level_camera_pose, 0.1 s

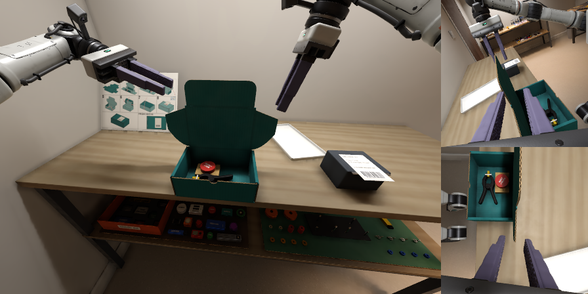R 170 127 404, -24 97 4, 23 1 97, 36. L -151 82 421, 91 37 -16, -25 20 -95, 35. Base. Head 4 34. Camera 365, 0 55 83, 100 0 0
R542532351476597504523501597036 L462521355591537484475520405035 B500500500 E500500

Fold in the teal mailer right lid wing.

R542533352474597500511503599036 L467518360593534489489499401035
